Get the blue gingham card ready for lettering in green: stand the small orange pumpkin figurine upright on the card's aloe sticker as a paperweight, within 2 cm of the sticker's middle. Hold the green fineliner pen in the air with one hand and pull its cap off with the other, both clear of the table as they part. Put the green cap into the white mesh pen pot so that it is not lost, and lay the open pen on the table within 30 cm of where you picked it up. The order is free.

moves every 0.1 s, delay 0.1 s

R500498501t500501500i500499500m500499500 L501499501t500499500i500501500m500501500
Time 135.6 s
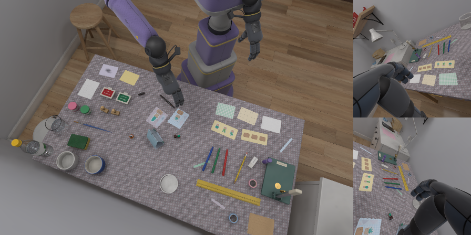C570 R495675341500600500542500409083t517489604i526592607m507592607e442602415 L574675397499600500459499591083t517511604i526408607m507408607e625631466

R496497500500502500500t500511501i500488500m500488500 L505495498499500500500t500489501i500512500m500512500
R489494497501504500500 L513490492498501499500
R480490492502508500500t500515501i500489500m500489500 L523483485496502499500t500485501i500511500m500511500
R471486488503511501500t500513500i500489500m500489500 L530477479495503498500t500487500i500511500m500511500
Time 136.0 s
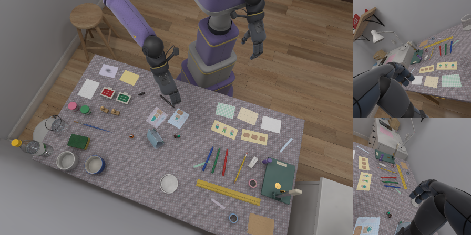C570 R490673339500600501536501407064t517501606i526580607m507580607e440599415 L579671393500600497460503592064t517499606i526420607m507420607e628630464

R466484486504513501500t500513500i500488500m500488500 L535474476494503498500t500487500i500512500m500512500
R464483485505514500500t500512500i500488500m500488500 L536474476494503498500t500487500i500512500m500512500e528489489
R463483485504514500500t500504500i500490500m500490500 L536473476494503498500t500488500i500512500m500512500e528488488
R463482486504514501500t500503500i500495500m500495500 L536473475494503498500t500501500i500501500m500501500e526488489
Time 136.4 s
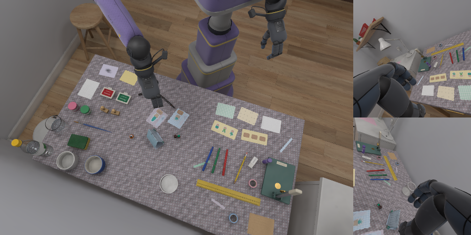C570 R475666333501600508516507402037t517514606i526567607m507567607e436592412 L594660381503599489464512593034t517484606i526434607m507434607e640625460

R463483486504515501500t500502500i500496500m500496500 L536473475494503498500t501491498i500507498m500504499e524487490
R463483485504515500500t500503500i500498500m500498500 L536473475494503498500t500498500i500505500m500505500e523485491
R463483486504514500500i500496499m500498499 L536473475494503498500t500497500i500505500m500505500e523485491
R463482485504514501500t501511498i500492498m500495499 L536473475494502498500t500498500i500503500m500501500e522485491
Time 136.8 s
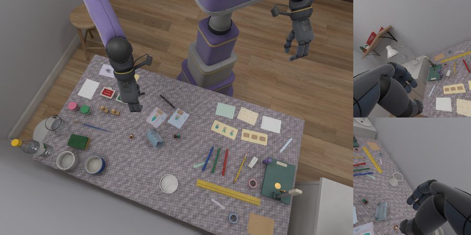C570 R459659326503599514495514401031t517516606i526563607m507563607e434585409 L610649369505598480469521593025t517480605i526440607m507440607e651619456

R463483486504514501500t500501500i500501500m500501500 L536473476494502498500t501482495i500512496m500506498e521484492
R464483486504513500500i500502500m500502500 L536473476494503498500t500501500i500501500m500501500
R468484488504512500500 L535475477494503497500t500492498i500508498m500504499
R473486490503511501500i500501500m500501500 L531477480495502498500t499508502i500497501m500497501
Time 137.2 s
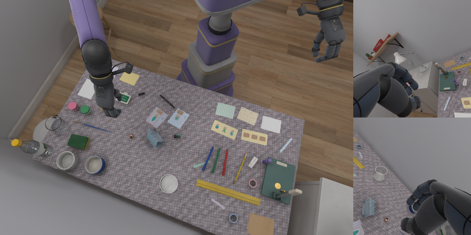C570 R443653320507598519476520405029t517518606i526563606m507563606e434581404 L625638358508595471474530592014t517474604i526444606m507444606e659613453

R478489492502508501500 L524482485496502499500
R485492495502506500500 L517487489497502499500
R491495498 L510492494498501499500
R497497501500501501500
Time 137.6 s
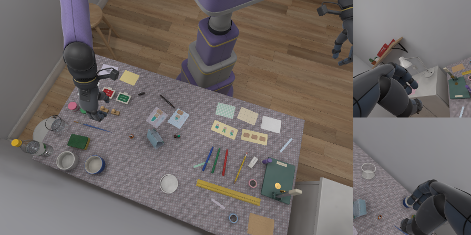C570 R436650316508597521467523408029t517518606i526563606m507563606e436581401 L632633352509594467476534591021t516478605i526442606m507442606e663609452

hold
L501498502
hold
hold
L500499502
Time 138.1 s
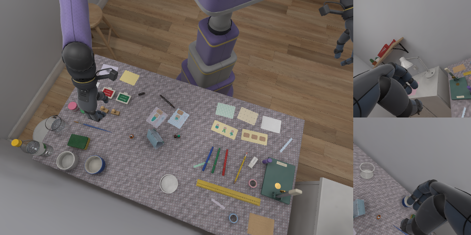C570 R436650317507597521466522408029t517518606i526563606m507563606e436581401 L633632352509594467476534591022t516479605i526442606m507442606e663609452

R501497503 L500498503
hold
hold
L501499502
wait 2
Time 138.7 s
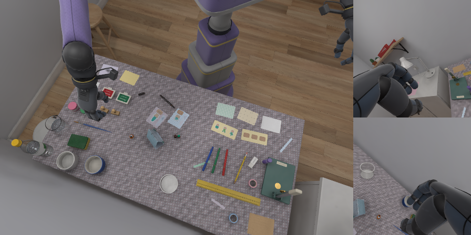C570 R436650317507597521467522408029t517518606i526563606m507563606e435580402 L633632352509594467476534591022t516479605i526442606m507442606e663609452

R500499502 L501500502
R500503502e501507500 L501504502e496509501
R501508502e501514500 L501509502e493518502
R501512502e501519500 L500514502e492523501
R501515502e501521500 L500516501e493524501
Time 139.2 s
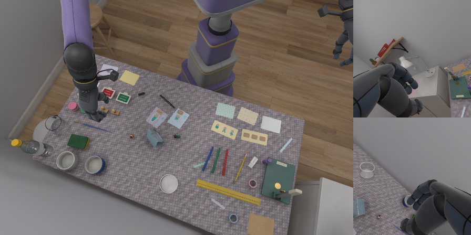C570 R436653317508597521466522408029t517518606i526563606m507563606e436585402 L633636352509594467476534591022t516479605i526442606m507442606e661615453

R501519502e502524500 L501520502e492527502
R500522502e503527500 L501523502e492528503
R500523502e503527500 L500523502e492527502
R501520502e502524499 L500521502e494525501
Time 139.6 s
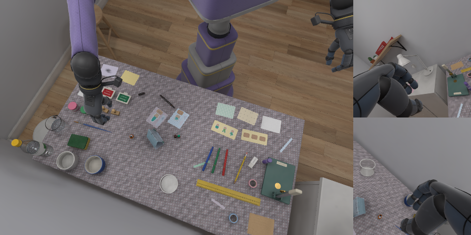C570 R436662317508597521467522408029t517518606i526563606m507563606e436596402 L633645352509594467476534591022t516479605i526442606m507442606e658627454

R501519501e502523499 L501520501e495524500
R501518502e501522500 L501519501e496524500
R501518502e501522500 L501519502e496524500
R500518502e501522499 L500519502e496524500
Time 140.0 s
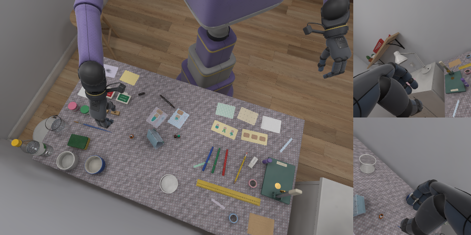C570 R436672317507597521466522408029t517518606i526563606m507563606e437606402 L633654352509594467476534591022t516479605i526442606m507442606e656637455

R500520502e502524499 L500520502e496524500
R500519502e501523499 L501520502e496524500
R501517501e501522499 L501519502e497523499
R501519502e501522499 L500520501e496523499
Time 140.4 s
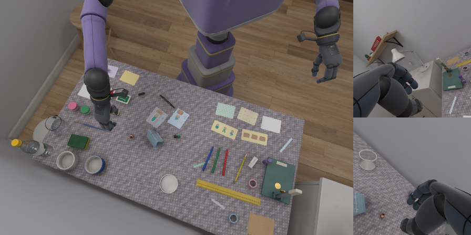C570 R436681317508597521466522409029t517518606i526563606m507563606e437615402 L633663352509594467476534591022t516479605i526442606m507442606e654648455

R501520502e501523499 L500519501e496523499
R500518502e501522499 L500518502e496523499
R500517501e501521499 L501518502e497523499
R501519502e501522499 L501520501e496524499
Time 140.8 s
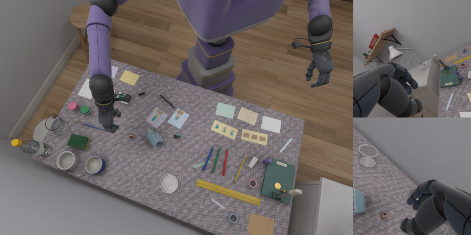C570 R436689317507597521466522409029t517518606i526563606m507563606e437624402 L633672352509594467476534591022t516479605i526442606m507442606e653658455

R501519502e501523499 L501520501e497524499
R501519502e501523499 L500520502e497524499
R501519501e502523499 L500520502e496524499
R500518502e501522499 L501519501e496523499
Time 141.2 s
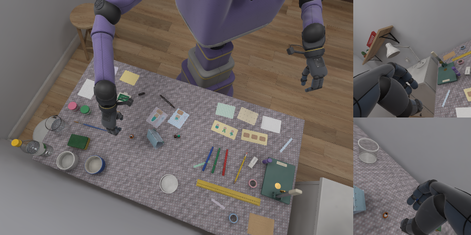C570 R436699317507597521466522408029t517518606i526563606m507563606e437634403 L633681352509594467476534591022t516479605i526442606m507442606e652669455

R500518502e501522499 L501519501e497523499
R501519502e501523499 L500519502e497524499
R501520501e502524499 L500521502e496525499
R500518501e501523499 L500519501e496524498
